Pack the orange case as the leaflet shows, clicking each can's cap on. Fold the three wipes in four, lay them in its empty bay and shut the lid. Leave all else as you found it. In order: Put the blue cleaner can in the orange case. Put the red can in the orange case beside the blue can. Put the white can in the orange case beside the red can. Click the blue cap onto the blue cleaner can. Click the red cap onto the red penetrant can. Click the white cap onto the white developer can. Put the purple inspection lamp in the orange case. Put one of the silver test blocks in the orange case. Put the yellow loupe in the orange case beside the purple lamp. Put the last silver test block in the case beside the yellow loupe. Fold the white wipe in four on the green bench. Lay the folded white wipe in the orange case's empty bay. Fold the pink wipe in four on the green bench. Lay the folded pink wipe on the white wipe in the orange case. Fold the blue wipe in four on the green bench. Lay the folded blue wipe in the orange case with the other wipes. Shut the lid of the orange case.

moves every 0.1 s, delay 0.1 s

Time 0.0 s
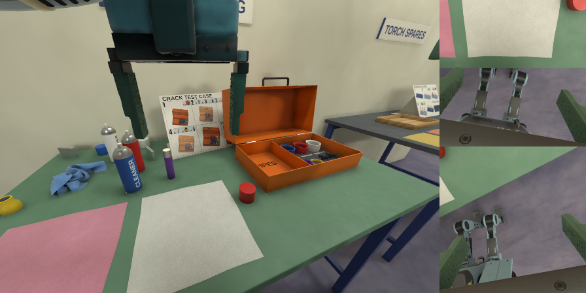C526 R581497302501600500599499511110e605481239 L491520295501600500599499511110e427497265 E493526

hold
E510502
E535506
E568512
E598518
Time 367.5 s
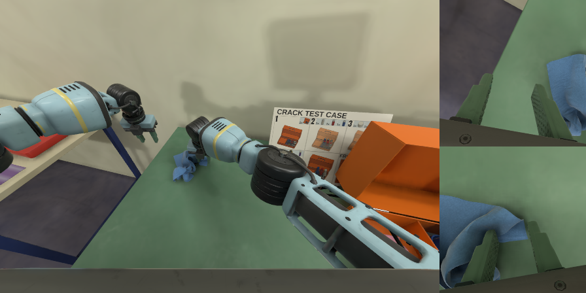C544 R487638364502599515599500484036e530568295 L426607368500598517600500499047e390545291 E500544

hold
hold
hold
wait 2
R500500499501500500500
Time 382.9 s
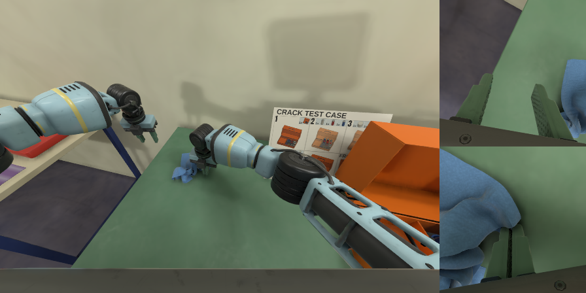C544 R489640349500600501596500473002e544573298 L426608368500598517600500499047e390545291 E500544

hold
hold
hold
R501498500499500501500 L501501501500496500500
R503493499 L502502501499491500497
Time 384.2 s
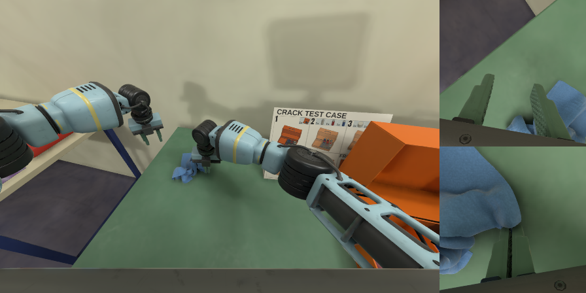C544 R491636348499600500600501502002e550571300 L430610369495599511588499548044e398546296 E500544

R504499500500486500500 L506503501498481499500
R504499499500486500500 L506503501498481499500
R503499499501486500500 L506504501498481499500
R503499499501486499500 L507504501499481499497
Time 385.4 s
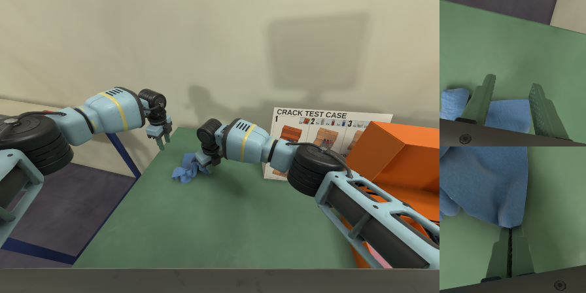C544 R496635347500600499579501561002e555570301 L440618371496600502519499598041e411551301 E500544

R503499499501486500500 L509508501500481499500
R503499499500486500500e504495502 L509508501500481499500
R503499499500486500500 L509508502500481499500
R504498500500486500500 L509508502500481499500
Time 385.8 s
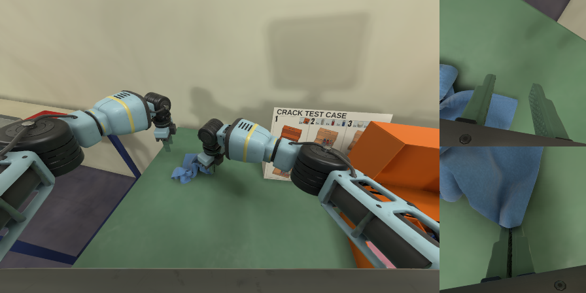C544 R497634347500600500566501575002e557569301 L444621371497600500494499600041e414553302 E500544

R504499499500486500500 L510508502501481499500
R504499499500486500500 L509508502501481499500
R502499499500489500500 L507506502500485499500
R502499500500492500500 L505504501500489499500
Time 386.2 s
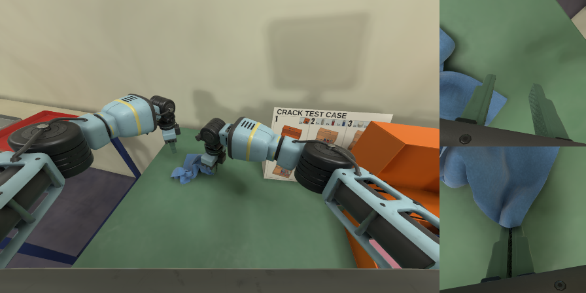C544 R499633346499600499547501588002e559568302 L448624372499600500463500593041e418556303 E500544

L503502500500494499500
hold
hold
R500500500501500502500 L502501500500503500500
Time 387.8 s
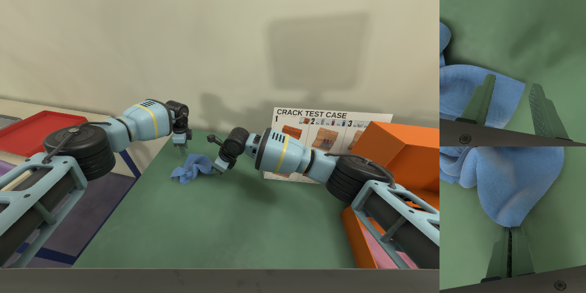C544 R499634346465592516543500590002e582576297 L461629372500600499503501600041e428559304 E500544

R500500500502500506500 L507508499499506500500
L504504500500504500500
hold
L499500500500500500500
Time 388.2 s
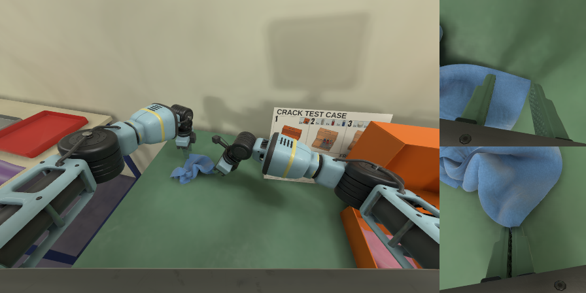C544 R499633346457588520543501590002e586578295 L464633372499600499513501599041e432561304 E500544

L499500500
hold
L501500501500500500497
L504503503500501500500
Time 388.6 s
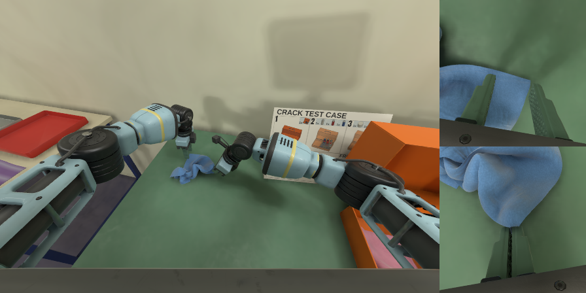C544 R499633346457588520543501590002e586578295 L464633372499600499512501599041e432561304 E500544

L508507505500502500500
L508510505500502500500
L505510503500502500500
L502506502
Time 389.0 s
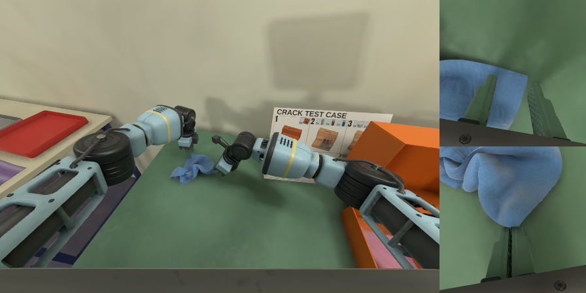C544 R499633346457588520543501590002e586578295 L466636373500600499515501599038e441564303 E500544

hold
hold
hold
L500502500
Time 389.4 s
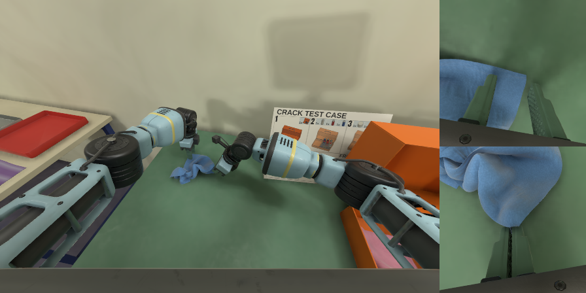C544 R499633346457588520543501590002e586578295 L467637374500600499516501599038e443564303 E500544

L500504500
L500504500
L500504500
hold
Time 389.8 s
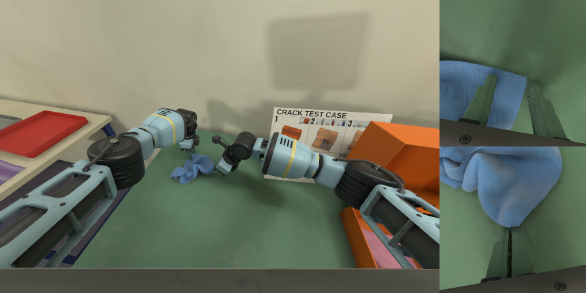C544 R499633346457588520543501590002e586578295 L467638374500600499516501599038e444565303 E500544

hold
R500500500
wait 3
L500502500
hold
hold
L500502499500500500495
L500502498500500500490
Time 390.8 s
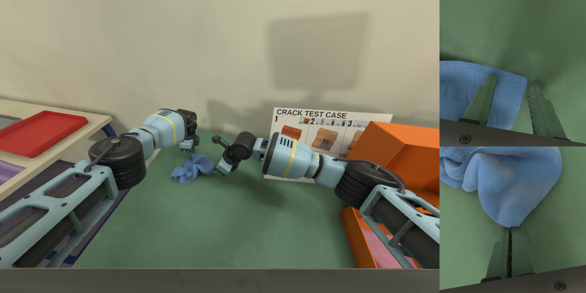C544 R499633346457588520543501590002e586578295 L467638374500600499515501599038e444565303 E500544

L500502497
L499502498500500500496
L499502498
L499502498500500500495
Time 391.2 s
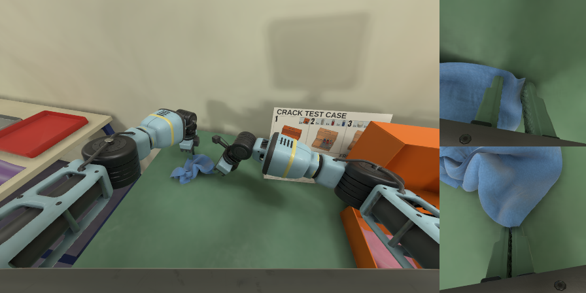C544 R499633346457588520543501590002e586578295 L467638373500600499515501599024e440565303 E500544

L499502497
L499502497500500500496
L499502497
L499502497500500500496
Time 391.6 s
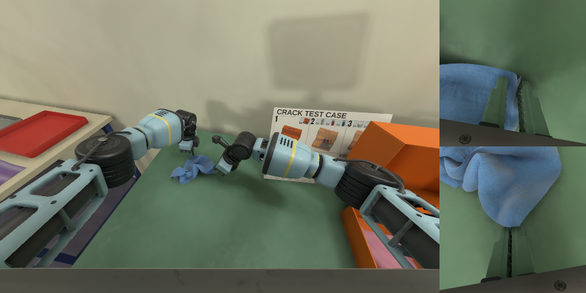C544 R499633346457588520543501590002e586578295 L466638372500600499516501599014e437565303 E500544

hold
L500502498500500500497
L500502497
L499502497500500500495
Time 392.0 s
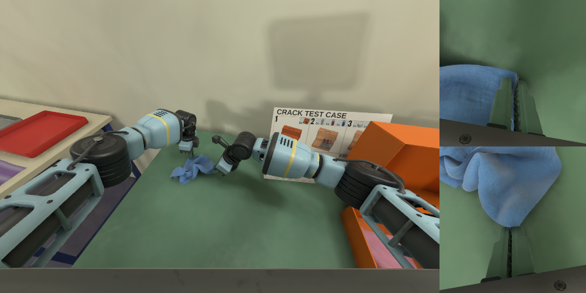C544 R499633346457588520543501590002e586578295 L466638371500600499516501599005e435564303 E500544

L499502497
L499502497
hold
hold
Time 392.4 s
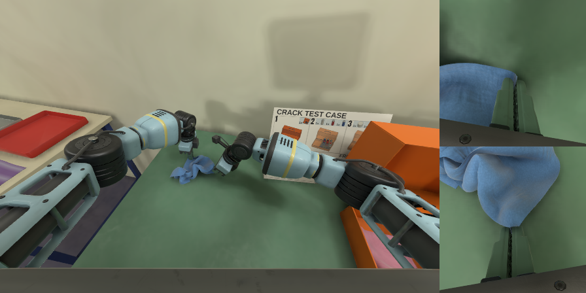C544 R499633346457588520543501590002e586578295 L466638370500600499516501599002e433564303 E500544

hold
R504497499499498497500 L499497498500502500500
R508494498498496494500 L498491497500504500500
R513490497497495492500 L497482496500506500500
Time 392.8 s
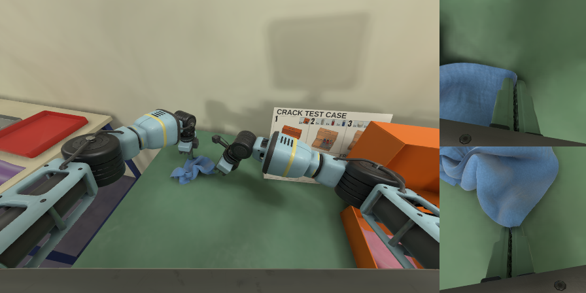C544 R500632346459590518541500591002e586578295 L466637369500600499518501598002e432564303 E500544

R516487495496494489500 L498477495500507499500e482482501
R517483495496495489500 L498476494501505499500
R516482495497496490500 L498476493
R516481496497497490500 L499476492
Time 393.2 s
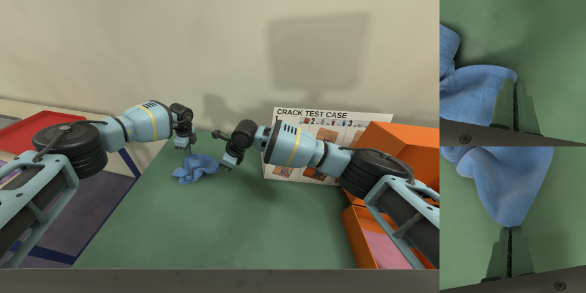C544 R508625344473596510534500594002e587569298 L465626366500600501525499597002e422555303 E500544

R515481496497497490500 L499475492
R514480496497497490500 L499476491
R515480496497497490500 L498476491
R515480496497497490500 L499476492
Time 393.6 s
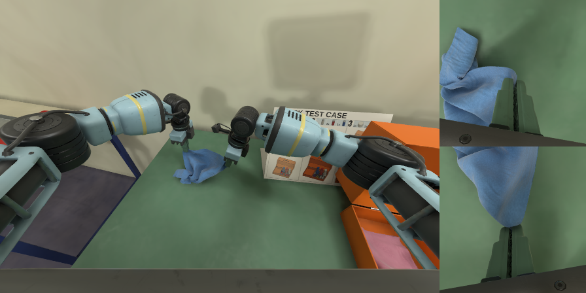C544 R514616342487599504529500596002e586562300 L464615363500600501525499597002e417549302 E500544

R515480496498497490500 L499476492
R513479497498497491500 L499476492
R511478497498498493500e498481502 L498476493
R507477498 L499475495
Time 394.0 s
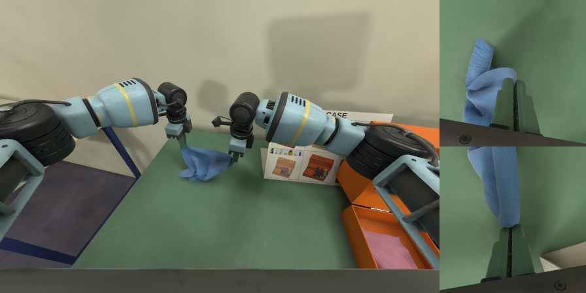C544 R519606340499600500526500597002e585555301 L464605359500600500526499597002e413543301 E500544

R505476499 L499475497
R504476499499500499500 L499476497
R503476499 L500475498
R502475499 L500474498
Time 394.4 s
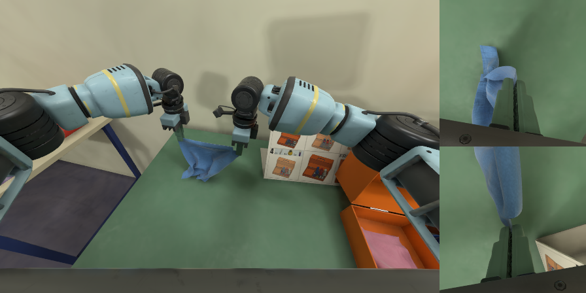C544 R521596340500600500526500597002e585549301 L463594358500600500525499597002e411538300 E500544

R502476499 L499475497
R502475500 L499474497
R502475500 L500474498
R503476499 L500474498
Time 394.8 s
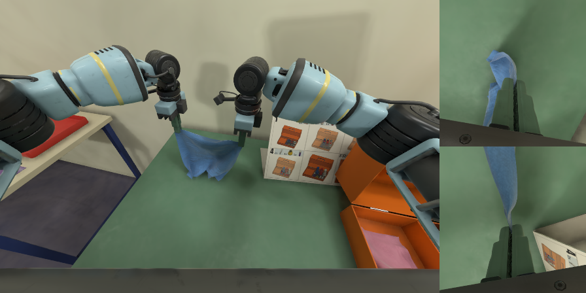C544 R522585340500600500526500597002e585544301 L463583357500600500526500597002e411533300 E500544

R502476499e501484499 L500475497
R502475500e501478498 L499475497
R502477499e500476497 L499476498
R502481499e500482497 L499479498
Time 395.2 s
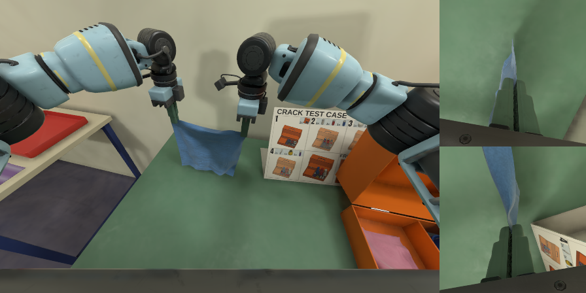C544 R523574339500600500526500597002e585535300 L463572356500600500526500597002e411528298 E500544

R502486500 L500486499
R501494500 L500494500
hold
hold
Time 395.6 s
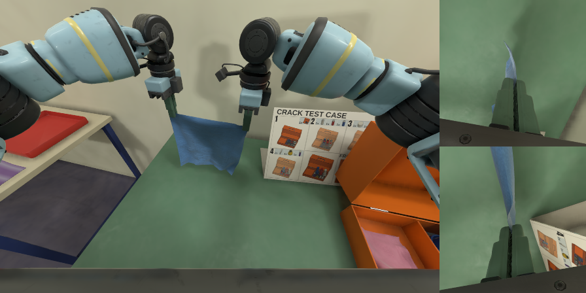C544 R523570339500600499526501597002e585533300 L463568356500600500526500597002e412526298 E500544

hold
hold
hold
hold
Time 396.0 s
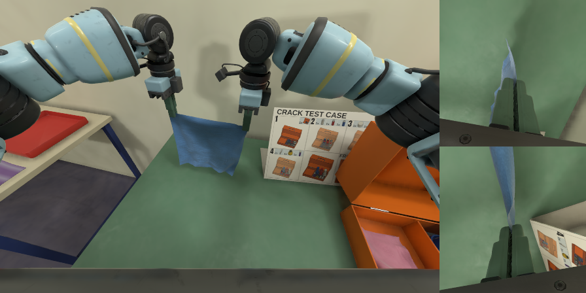C544 R523570339500600500526501597002e585533300 L463568356500600500526500597002e412526298 E500544

hold
hold
hold
hold
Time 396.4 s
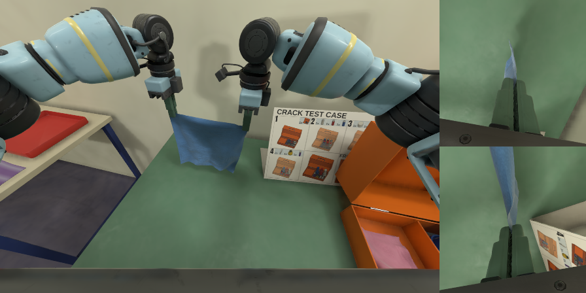C544 R523570339500600500526501597002e585533300 L463568356500600500526500597002e412526298 E500544

hold
hold
hold
hold
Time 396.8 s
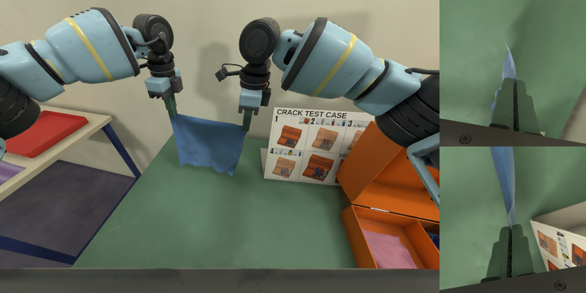C544 R523570339500600500526501597002e585533300 L463568356500600500526500597002e412526298 E500544

hold
hold
hold
hold
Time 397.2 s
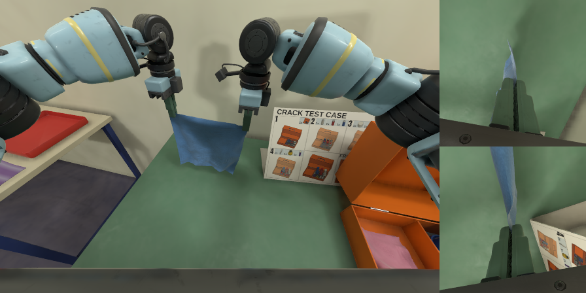C544 R523570339500600500526501597002e585533300 L463568356500600500526500597002e412526298 E500544

hold
hold
hold
hold
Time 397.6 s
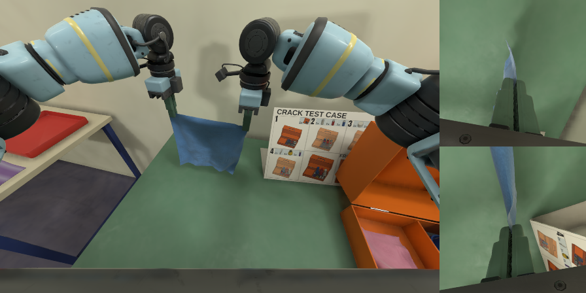C544 R523570339500600500526501597002e585533300 L463568356500600500526500597002e412526298 E500544

hold
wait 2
R501505501501500499500 L500505501
R501512502 L500512502
R501519503 L500520502
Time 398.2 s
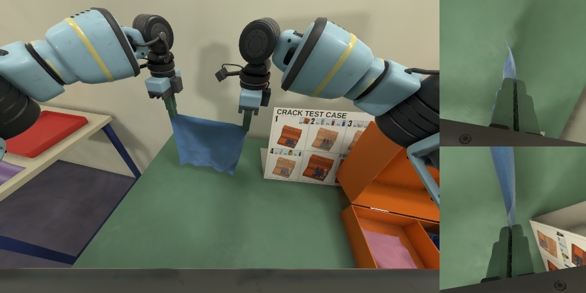C544 R523572340500600500526500597002e585534300 L463569356500600500526500597002e412527299 E500544

R501523502 L500523502
R500523495 L499523496
R498521488 L497521488
R496519483 L495519483e483504495
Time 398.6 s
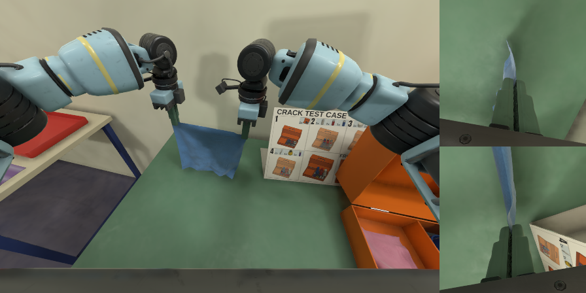C544 R523581339501600500526499597002e587539300 L462579355500600500526500597002e408531298 E500544

R495518481 L494519481
R496518480 L495518480
R496518481e506506498 L495518480
R496518480 L495518480
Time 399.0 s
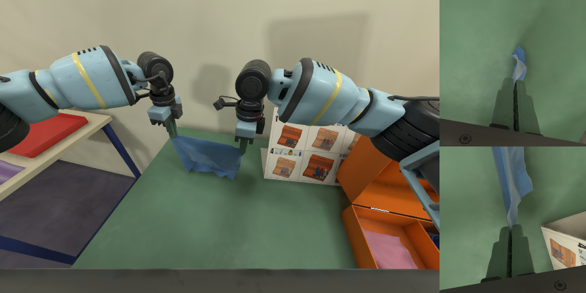C544 R521589330501600501526499597002e590543300 L460587347500600501526499597002e401534295 E500544

R495517480 L495517480
R495518480 L494518480
R496518481 L494518481
R496518481500500501500 L495518481
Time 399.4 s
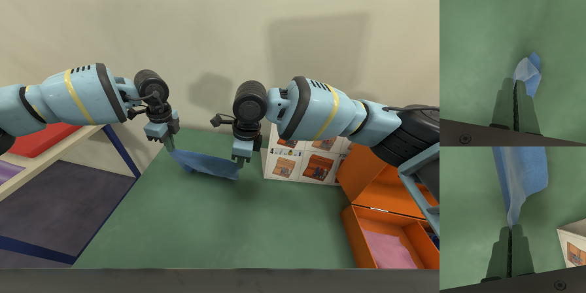C544 R519597322501600501526499597002e591547300 L458595338500600500526500597002e394537293 E500544

R495518480 L495518480
R496518480 L495518480
R495518480 L494518480
R495519480 L494518480499501500500
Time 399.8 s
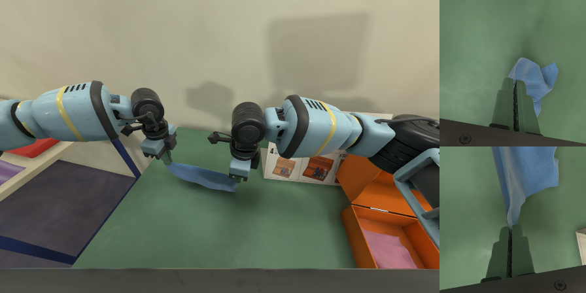C544 R517605314500600501526499597002e591552299 L456603330500600500526499597002e389541289 E500544

R495518480 L495519481
R496518481e497508500 L495518481
R496518481e497507500 L495518481
R495518481 L495519480
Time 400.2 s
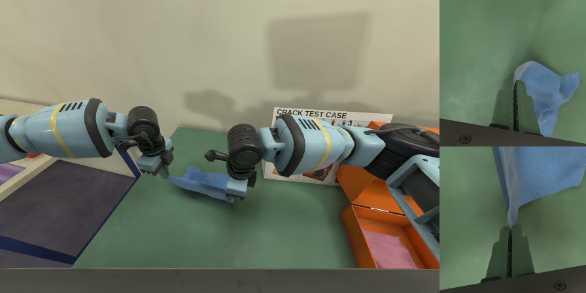C544 R514613305501600501526499597002e589556300 L453611321500600500526500597002e385544287 E500544

R495519481 L494519480
R495519481 L494518481
R496519481 L495518481
R496518481 L495518481e493506494
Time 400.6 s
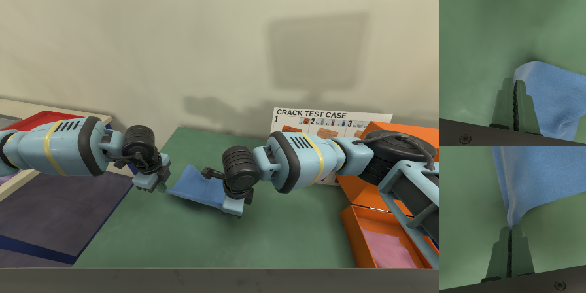C544 R512622297501600501526499597002e587562300 L451619313500600500526500597002e381548283 E500544

R495518480499500501500 L495519481e493505494
R495518481 L494518481
R495518481 L495517480
R495517480 L494517479
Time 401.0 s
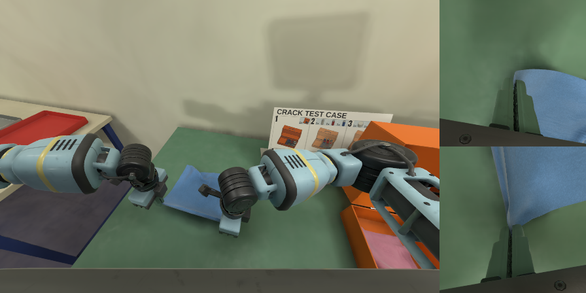C544 R510628290500600500526500597002e585566299 L449626306500600500526500597002e379550281 E500544

R495516480 L494516480
R496513483 L496513483
R498509488 L497509488
R499504494 L498505494
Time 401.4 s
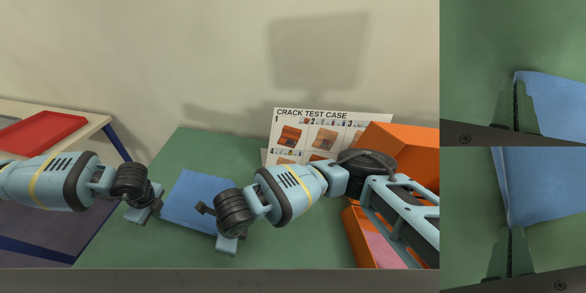C544 R508636281500600501526499597002e581573298 L447633297500600500526500597002e375555278 E500544

R500502498
hold
hold
hold
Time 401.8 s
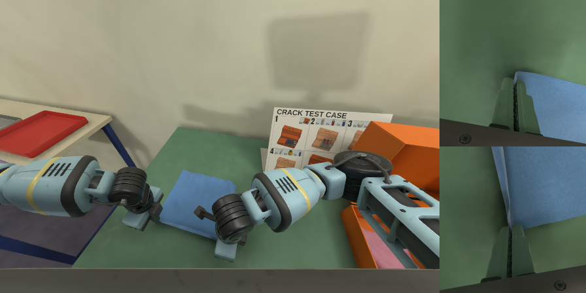C544 R508637280500600501526499597002e581573298 L446634296500600500526500597002e375555277 E500544

R501497504 L501497504
R502494507 L502494508
R504491511 L504491512
R505488515e508487502 L505490515
R505487517e508485502 L505488517501499501500
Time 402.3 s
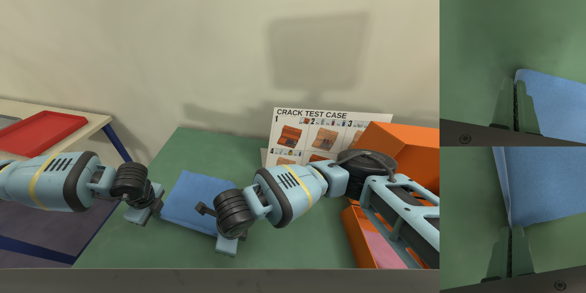C544 R509634284500600501526499597002e583569299 L448631299500600500526500597002e377553279 E500544

R504487516 L504487517
R504487516 L504487516500500500500
R505487517 L503488516
R505488517 L504487517
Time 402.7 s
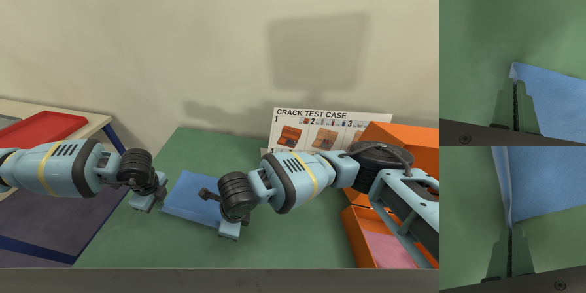C544 R511628291500600500526500597002e586565299 L450626307500600500525500597002e379551282 E500544

R504487516 L505487517
R504487516 L504487517e507491507
R504488517 L504488517e507490507
R505489517 L504489516
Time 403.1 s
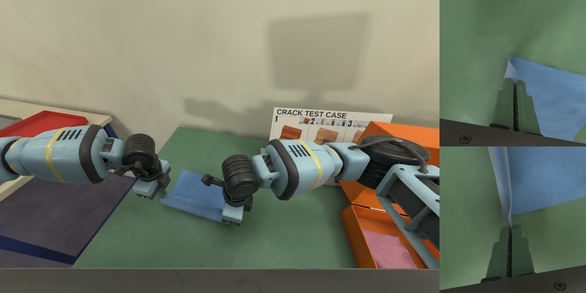C544 R513622298500600500526500597002e589561299 L452620314500600500525500597002e383547285 E500544

R505491517 L504491516
R504497516 L504498517
R504505516 L504507517
R504511517 L504512516
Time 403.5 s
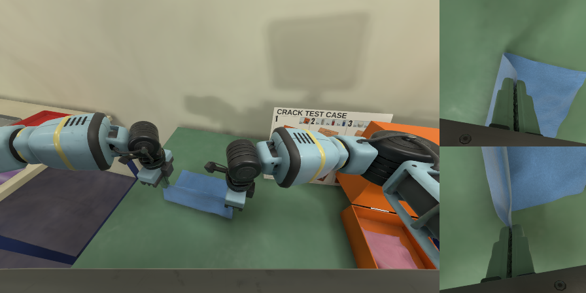C544 R515620305500600500526500597002e590560299 L453618321500600500525500597002e386547288 E500544

R504513517 L504512516
R504513517 L503512516
R504513517 L503513516
R503513516 L504513517
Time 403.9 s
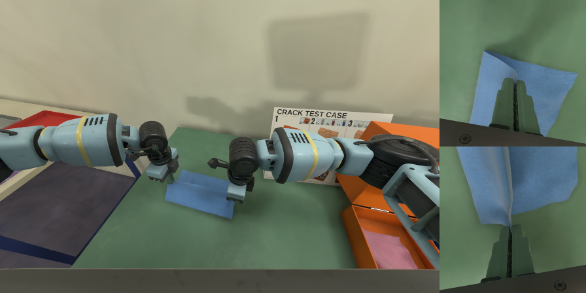C544 R517625312500600500526500597002e591562298 L455623328500600500525500597002e391550291 E500544

R503513516 L504514517
R504514516e498502500 L504514516
R504514515 L503514515
R503514515 L504514514
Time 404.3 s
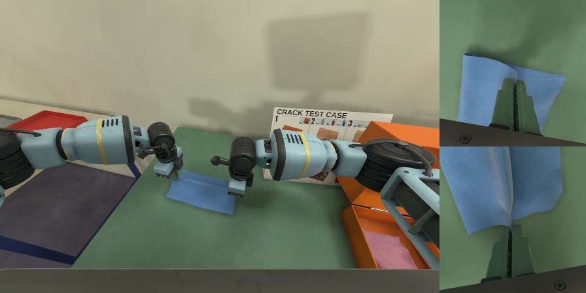C544 R519631319500600500526500597002e590564298 L457629335500600500525500597002e396553294 E500544

R503514514 L504514514
R502511512 L503512512
R502508509 L502508509
L501504504
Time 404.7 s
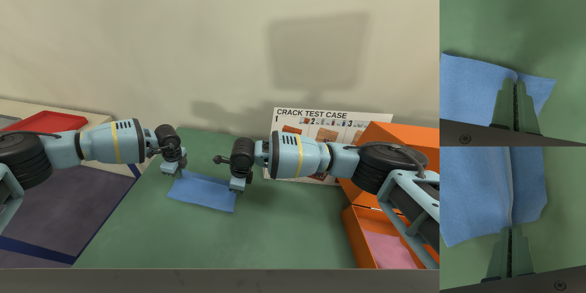C544 R520636325500600500526500597002e589566298 L459635340500600500525500597002e400557296 E500544

R500501501 L500501501
hold
hold
hold
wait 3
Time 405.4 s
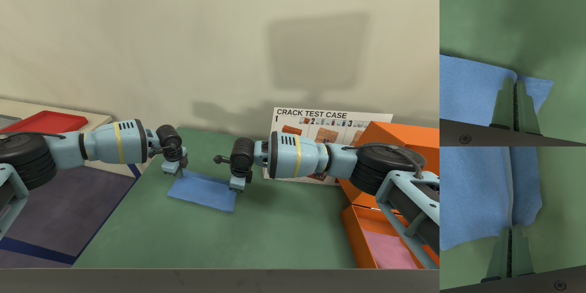C544 R520637326500600500526500597002e589566298 L459635341500600500525500597002e400557296 E500544

hold
R500501500501500499500 L500500501502500500500
R500501501504500499500 L501501502504500499500
R500501502506500499500 L501501503506501498500
R500500502508500498500 L501501503508501498500
R500501502509500498500 L501501504509500498500
